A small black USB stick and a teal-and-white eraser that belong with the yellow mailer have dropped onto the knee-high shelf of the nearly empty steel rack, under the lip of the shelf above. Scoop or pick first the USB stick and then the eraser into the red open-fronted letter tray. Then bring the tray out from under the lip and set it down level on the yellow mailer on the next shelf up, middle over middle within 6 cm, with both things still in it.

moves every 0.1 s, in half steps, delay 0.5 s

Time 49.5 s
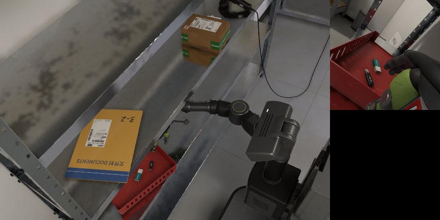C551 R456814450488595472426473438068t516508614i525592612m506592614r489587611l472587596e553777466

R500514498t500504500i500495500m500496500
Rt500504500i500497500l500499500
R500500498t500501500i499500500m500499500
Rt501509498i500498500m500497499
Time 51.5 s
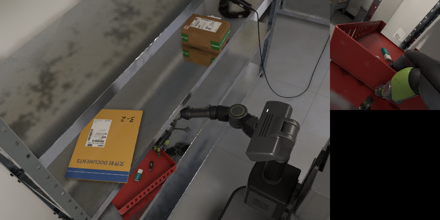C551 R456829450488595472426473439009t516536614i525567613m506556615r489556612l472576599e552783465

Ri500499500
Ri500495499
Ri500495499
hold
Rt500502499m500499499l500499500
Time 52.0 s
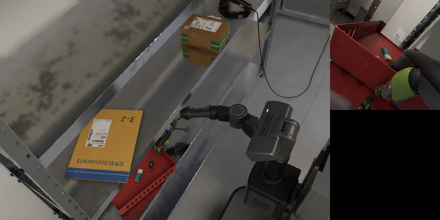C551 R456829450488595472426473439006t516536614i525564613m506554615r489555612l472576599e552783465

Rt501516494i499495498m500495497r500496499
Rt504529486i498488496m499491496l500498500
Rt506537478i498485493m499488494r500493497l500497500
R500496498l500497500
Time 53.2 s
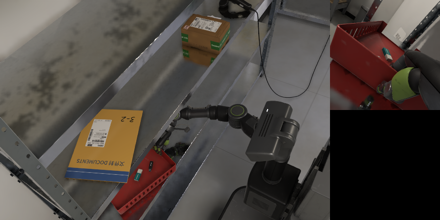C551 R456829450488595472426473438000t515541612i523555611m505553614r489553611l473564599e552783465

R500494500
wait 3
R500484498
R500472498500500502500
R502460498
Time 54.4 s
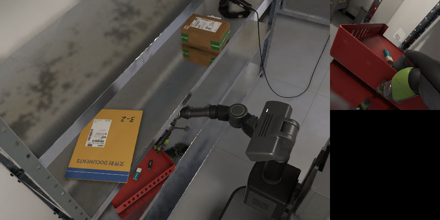C551 R456826450488595472426473438000t516541612i523555611m505553614r489553611l472561599e552782465

R591494451498480502500i500483492l500498500
R591496447498478502500
R590496441496478501500
R589496435496476501500i499484493r500496498l500498500
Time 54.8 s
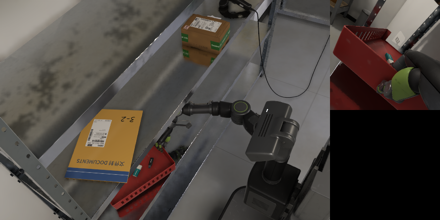C551 R460819449488595472428472437000t516541612i522556611m505552614r489551610l472561599e557778468

R583496430496474501500
R580496425498474502500
R575498421498474502500r501498499l500498499e534508500
R569496416498474502500
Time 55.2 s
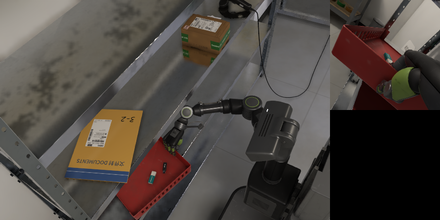C551 R476818441491595471435472429000t516540612i523556611m505552614r488551611l472559599e570778473

R555498416496474501500
R544498421496476501500
R529498431496480501500i497485493r499495498l500501501
R519496442496484501500
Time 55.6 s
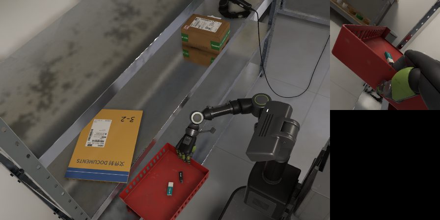C551 R493818428496595470447472420000t516540612i525556611m505552614r488551611l472557599e581777474

R510496455496488501500
R506496469496492501500r500497499l501497499
R502498484
hold
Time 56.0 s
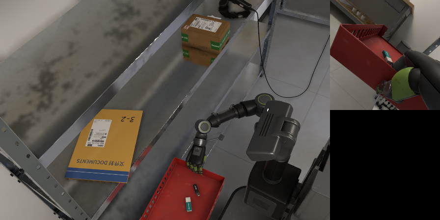C551 R504818413501595470461472412000t516540612i525555611m505552614r489552611l472555598e583778475

R500498498496500501500
R500496498r500496498l500501500
hold
hold
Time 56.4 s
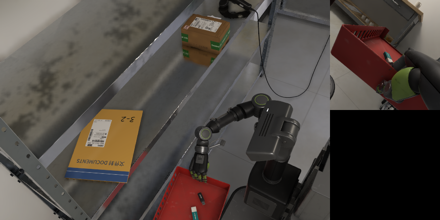C551 R507818404504595469469472409000t516540612i525555611m505552614r488551611l472556599e580778474

R500490498496500501500t506533482r500497499l500502501
R500484498e502490500
R500476498e502480498
R500468500m500489494l500498500e502470500
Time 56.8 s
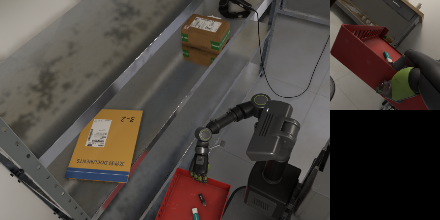C551 R508818404504595469469472409000t516540612i525555611m505552614r488551611l472554598e579778474

R500462498e502468498
R500456500e502462498
R500448498i497484493l501497499e502454498
R500442498e502450498
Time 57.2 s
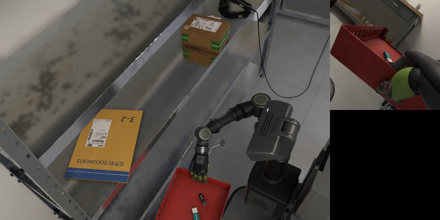C551 R508817404504595469469471409000t516540612i525555611m505552614r488551611l472557599e579777474

R500436498e502448500
R500444498l500501500e502454498
R500446498e502456500
R500456500e502462498
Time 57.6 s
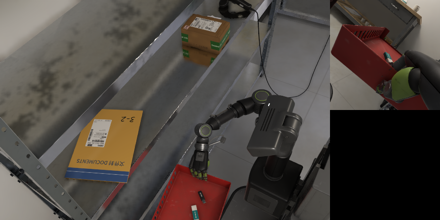C551 R508809404504595469469471409000t516540612i525555611m505552614r488551611l472555599e579771474

R500452500l500502501e502458498
R500450500e502454498
R500446498e502450498
R500444498e502450498
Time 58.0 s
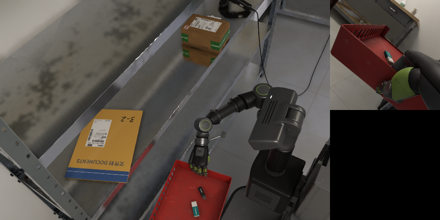C551 R508799404504595468469471409000t516540612i524555611m505552614r488551611l473554598e579761474

R500444498e502450498
R500444498t505533482i498484492l500499500e502450498
R500446498e502450498
R500448498e502452498
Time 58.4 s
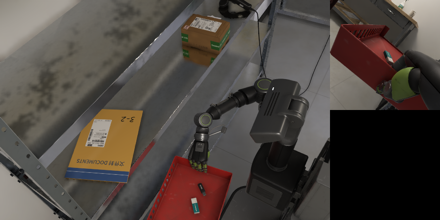C551 R508790404504595469469471409000t516540612i524555611m505552614r488551611l472556599e579752474

R500446498e502450498
R500444498i498483492l500498500e502450498
R500444498e502450498
R500442498e502450498
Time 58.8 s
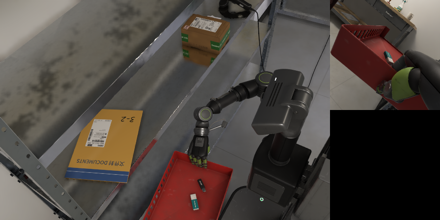C551 R508780404504595468469471409000t516540612i524555611m505552614r488551611l472556599e579742474

R500446498e502450498
R500446498e502450498
R500446498e502452498
R500444498e502450498
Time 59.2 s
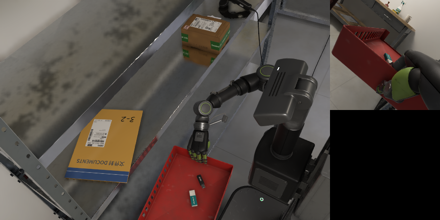C551 R508770404504595468469471409000t516540612i524556611m505552614r488551611l472555598e579732474

R500444498e502450498
R500446498e502450498
R500444498e502450498
R500446498e502450498
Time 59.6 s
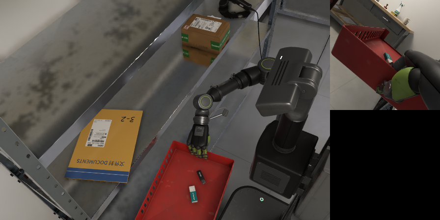C551 R508760404504595468469471409000t516540612i525555611m505552614r488551611l472554598e579722474

R500444498e502450498
R500446498e502450498
R500444498e502450498
R500446498e502450498
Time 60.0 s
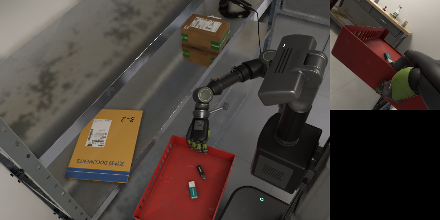C551 R508750404504595468469471409000t516540612i525555611m505552614r488551611l472554598e579712474

R500444498e502450498
R500444498e502452498
R500444498e502450498
R500448498e502452498
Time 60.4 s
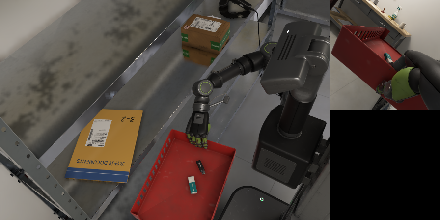C551 R508740404504595468469471409000t516540612i525555611m505552614r488551611l472554598e579702474

R500452498e502452498
R498456498t505532483i497482491l499499500e502454500
R501462496e502462500
R501470496e502474498
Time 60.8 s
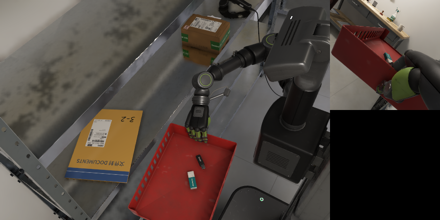C551 R508730404504595469469471409000t516540612i525555611m505552614r488551611l472554598e579692474

R500478498l501497499
R500484498
hold
R500494498
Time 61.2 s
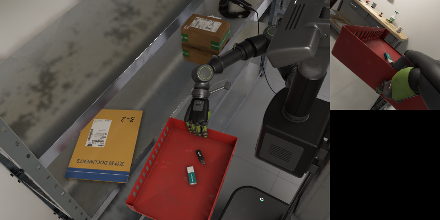C551 R508722404505595468469471409000t516540612i525555611m505552614r488551611l471554598e579682474

hold
hold
R498496512496504503500
R496496528498510504500
